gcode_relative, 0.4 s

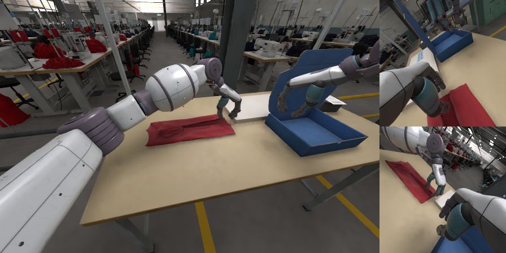R 582 -465 176, 1 0 -100, 94 34 1, 21, tips 21 37 153, 29 79 155, 6 79 154. L 745 -308 64, -1 1 -100, -1 100 1, 38, tips 22 -29 153, 30 -87 155, 6 -88 155. Base. Camera 258 -17 431, 76 -15 -63, -20 -98 0

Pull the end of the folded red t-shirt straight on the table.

T1 G91 G1 X0.0 Y0.0 Z0.0 A0.0 B0.0 C0.0 S21.6
T2 G91 G1 X2.7 Y-1.3 Z-4.6 A0.0 B0.0 C0.0 S38.3
